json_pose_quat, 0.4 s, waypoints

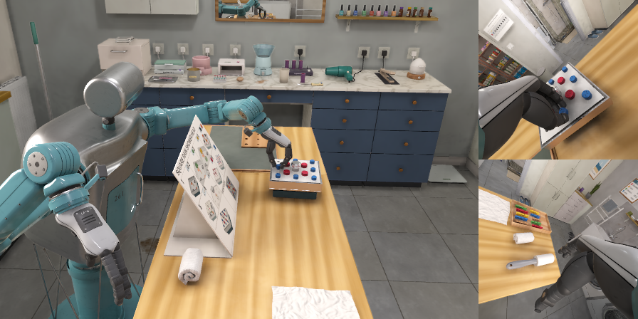R 465 -553 1073, 0 0 -100, 87 -50 0, 96, tips 15 -12 123, 21 106 124, 4 106 125. L 633 264 925, 0 0 -100, -98 -18 0, 10, tips 15 -34 124, 24 -59 125, 6 -58 125. Base. Camera 836 -1047 1588, -23 87 -44, 97 26 1
{"right": {"position": [0.465, -0.553, 1.073], "rotation": [0.000, 0.866, 0.500, 0.000], "gripper": 0.096, "thumb": [0.015, -0.012, 0.123], "index": [0.021, 0.106, 0.124], "middle": [0.004, 0.106, 0.125]}, "left": {"position": [0.633, 0.264, 0.925], "rotation": [0.001, -0.769, 0.640, -0.001], "gripper": 0.010, "thumb": [0.015, -0.034, 0.124], "index": [0.024, -0.059, 0.125], "middle": [0.006, -0.058, 0.125]}, "base": [0.000, 0.000, 0.000]}

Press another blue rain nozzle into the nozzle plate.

{"right": {"position": [0.465, -0.553, 1.072]}, "left": {"position": [0.633, 0.264, 0.920], "rotation": [0.000, -0.769, 0.639, 0.001], "gripper": 0.000, "thumb": [0.016, -0.054, 0.117], "index": [0.022, -0.049, 0.122], "middle": [0.005, -0.048, 0.121]}}
